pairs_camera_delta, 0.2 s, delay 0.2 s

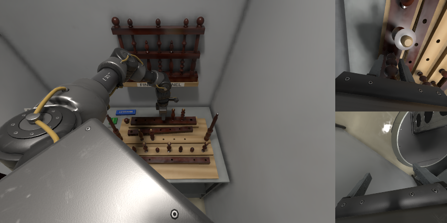R 206 861 563, -1 63 78, -77 -50 40, 110. L -28 28 924, 0 64 77, 1 77 -64, 39. Base. Head 39 50. Camera 1607, 0 -64 -77

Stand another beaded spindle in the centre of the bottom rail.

R: position x=+0 y=+0 z=+0 | L: position x=+0 y=-1 z=-2 rotation rx=+0.0 ry=+0.0 rz=+0.1 | base forward=+0 left=+0 turn_left=+0.0 | head pan=-0.1 tilt=+0.0
